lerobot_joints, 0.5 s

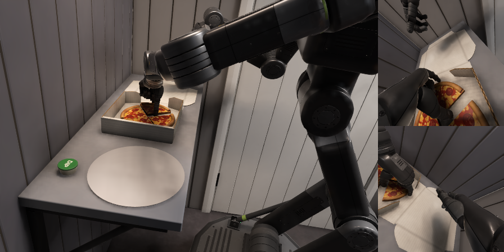R joints 15 22 -12 114 21 -85 11, 457 -212 922, 0 0 -100, 98 18 0, 0, tips 65 96 80, 23 80 105, 5 84 111, -13 78 106, -32 69 91. L joints 60 18 -90 74 67 -36 -5, 482 -38 817, 0 -1 -100, -46 89 -1, 55, tips 14 1 125, 15 -94 126, 6 -43 70, -10 -41 61, -22 -40 55. Torso joints 385. Base. Camera 161 826 1248, 19 -86 -47, -96 -27 12
{"right_j1.pos": 14.6, "right_j2.pos": 21.9, "right_j3.pos": -12.4, "right_j4.pos": 114.1, "right_j5.pos": 20.9, "right_j6.pos": -85.1, "right_j7.pos": 10.6, "right_grip.pos": 0, "right_thumb_x.pos": 64.6, "right_thumb_y.pos": 95.9, "right_thumb_z.pos": 79.9, "right_index_x.pos": 23.0, "right_index_y.pos": 80.2, "right_index_z.pos": 104.7, "right_middle_x.pos": 4.5, "right_middle_y.pos": 84.2, "right_middle_z.pos": 111.0, "right_ring_x.pos": -13.0, "right_ring_y.pos": 78.2, "right_ring_z.pos": 106.1, "right_little_x.pos": -31.9, "right_little_y.pos": 68.8, "right_little_z.pos": 91.1, "left_j1.pos": 60.0, "left_j2.pos": 17.8, "left_j3.pos": -90.5, "left_j4.pos": 73.7, "left_j5.pos": 67.5, "left_j6.pos": -35.6, "left_j7.pos": -4.6, "left_grip.pos": 57, "left_thumb_x.pos": 14.3, "left_thumb_y.pos": 1.1, "left_thumb_z.pos": 124.9, "left_index_x.pos": 15.0, "left_index_y.pos": -94.3, "left_index_z.pos": 125.6, "left_middle_x.pos": 6.1, "left_middle_y.pos": -43.4, "left_middle_z.pos": 69.7, "left_ring_x.pos": -9.9, "left_ring_y.pos": -41.1, "left_ring_z.pos": 61.5, "left_little_x.pos": -21.9, "left_little_y.pos": -40.0, "left_little_z.pos": 55.5, "t1.pos": 384.8, "forward.pos": 0.0, "left.pos": 0.0, "turn_left.pos": 0.0}

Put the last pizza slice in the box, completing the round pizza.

{"right_j1.pos": 14.6, "right_j2.pos": 21.9, "right_j3.pos": -12.4, "right_j4.pos": 114.1, "right_j5.pos": 20.9, "right_j6.pos": -85.1, "right_j7.pos": 10.6, "right_grip.pos": 0, "right_thumb_x.pos": 64.0, "right_thumb_y.pos": 96.0, "right_thumb_z.pos": 79.3, "right_index_x.pos": 23.1, "right_index_y.pos": 80.7, "right_index_z.pos": 105.3, "right_middle_x.pos": 4.5, "right_middle_y.pos": 84.2, "right_middle_z.pos": 110.9, "right_ring_x.pos": -12.9, "right_ring_y.pos": 78.1, "right_ring_z.pos": 106.0, "right_little_x.pos": -32.2, "right_little_y.pos": 69.5, "right_little_z.pos": 91.7, "left_j1.pos": 61.7, "left_j2.pos": 15.8, "left_j3.pos": -91.3, "left_j4.pos": 72.2, "left_j5.pos": 67.8, "left_j6.pos": -40.1, "left_j7.pos": -3.5, "left_grip.pos": 64, "left_thumb_x.pos": 15.1, "left_thumb_y.pos": 5.3, "left_thumb_z.pos": 124.2, "left_index_x.pos": 15.1, "left_index_y.pos": -95.1, "left_index_z.pos": 125.5, "left_middle_x.pos": 6.1, "left_middle_y.pos": -43.4, "left_middle_z.pos": 73.7, "left_ring_x.pos": -9.9, "left_ring_y.pos": -39.9, "left_ring_z.pos": 65.5, "left_little_x.pos": -21.1, "left_little_y.pos": -38.9, "left_little_z.pos": 59.2, "t1.pos": 384.7, "forward.pos": 0.1, "left.pos": 0.1, "turn_left.pos": 0.0}
